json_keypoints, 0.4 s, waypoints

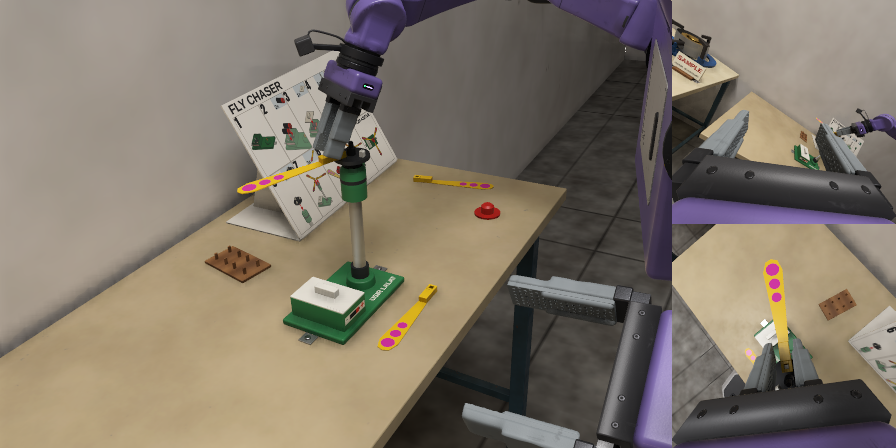R 573 -31 275, 32 32 -89, 72 -69 1, 26. L 251 484 349, 97 -22 -7, -17 -89 43, 94. Base. Camera 220 872 670, 32 -82 -48, -94 -32 -8
{"right": {"points": [534.5, -69.6, 382.5, 556.0, -15.3, 275.2, 589.1, -47.3, 275.5]}, "left": {"points": [134.2, 510.2, 357.2, 241.2, 433.1, 373.5, 260.6, 534.1, 324.2]}, "base": [0.0, 0.0, 0.000]}

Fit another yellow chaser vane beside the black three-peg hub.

{"right": {"points": [481.6, -48.6, 416.5, 502.0, 7.0, 309.3, 537.0, -27.4, 309.4]}, "left": {"points": [134.2, 510.1, 357.5, 241.3, 433.1, 373.7, 260.7, 534.0, 324.4]}, "base": [-0.3, 0.0, 0.001]}
